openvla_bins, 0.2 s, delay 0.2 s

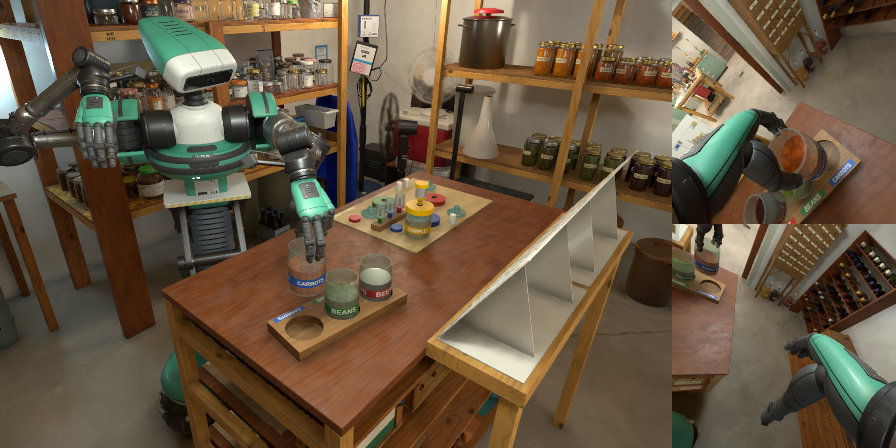R -528 -163 1050, -1 89 45, 31 43 -85, 96, tips 15 -12 123, 21 106 124, 4 106 125, -13 107 122, -28 104 102. L -62 46 933, -1 89 46, -40 -43 81, 70, tips 16 -5 124, 24 -89 125, 6 -90 125, -10 -43 56, -22 -42 51. Base. Camera 686, 0 -89 -45

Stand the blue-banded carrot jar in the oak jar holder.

128 128 128 128 128 128 255 128 128 128 128 128 128 128 128 128 128 128 128 128 128 128 126 148 134 127 130 130 146 128 128 128 128 128 128 128 128 128 128 128 128 128 128 128 128 128 128
